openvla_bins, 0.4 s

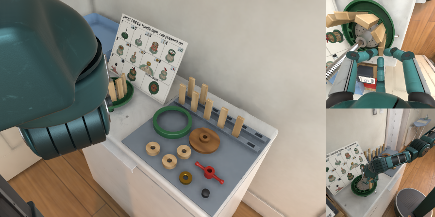R -297 -126 1023, 5 59 81, -94 30 -17, 16, tips 0 -17 152, 15 9 151, -12 7 151. Base. Camera 789, 1 -71 -71

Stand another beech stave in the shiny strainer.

142 84 91 132 153 166 45 128 124 128 130 130 129 123 130 129 128 128 128
